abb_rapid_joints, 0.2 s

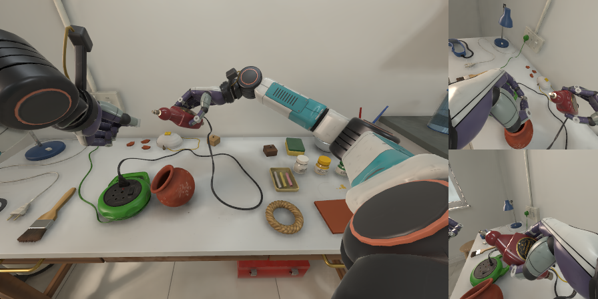R joints 38 70 -16 93 118 -53 8, 574 -336 976, 8 78 -62, 98 6 21, 67, tips 15 11 122, 20 94 122, 3 92 123, -13 94 121, -28 99 99. L joints 85 11 -63 108 46 -88 129, 532 -175 1017, 9 -79 -61, -89 -33 30, 0, tips 17 -36 104, 19 -57 104, 7 -33 73, -8 -29 66, -17 -31 58. Torso joints 279. Camera 140 -64 1202, 57 -59 -58, -72 -70 0
T_ROB_R: MoveAbsJ [38.4,70.3,-15.6,92.8,118.4,-52.6,7.7], vmax, fine, tool0;
T_ROB_R: g_MoveTo 67.0;
T_ROB_R: Set_thumb [15.1,11.2,122.5];
T_ROB_R: Set_index [20.4,94.5,121.6];
T_ROB_R: Set_middle [3.5,91.9,123.0];
T_ROB_R: Set_ring [-12.7,94.1,120.8];
T_ROB_R: Set_little [-28.0,99.1,99.1];
T_ROB_L: MoveAbsJ [85.4,10.7,-62.7,108.4,45.5,-87.6,129.5], vmax, fine, tool0;
T_ROB_L: g_MoveTo 0.0;
T_ROB_L: Set_thumb [17.5,-36.1,104.2];
T_ROB_L: Set_index [19.0,-57.1,103.7];
T_ROB_L: Set_middle [7.0,-32.9,72.8];
T_ROB_L: Set_ring [-8.0,-29.3,66.1];
T_ROB_L: Set_little [-16.6,-30.7,58.2];
Set_torso [279.1];

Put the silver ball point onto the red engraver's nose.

T_ROB_R: MoveAbsJ [38.4,70.4,-15.5,92.8,118.4,-52.6,7.7], vmax, fine, tool0;
T_ROB_R: g_MoveTo 51.8;
T_ROB_R: Set_thumb [18.9,59.2,104.0];
T_ROB_R: Set_index [20.3,77.0,123.7];
T_ROB_R: Set_middle [4.6,70.3,120.6];
T_ROB_R: Set_ring [-12.8,87.6,121.6];
T_ROB_L: MoveAbsJ [84.8,9.1,-59.7,105.9,44.7,-86.2,134.2], vmax, fine, tool0;
T_ROB_L: Set_thumb [18.5,-40.1,101.2];
T_ROB_L: Set_index [21.0,-50.1,99.7];
T_ROB_L: Set_middle [7.0,-32.9,70.8];
T_ROB_L: Set_ring [-8.2,-29.5,63.9];
T_ROB_L: Set_little [-15.9,-30.8,58.7];
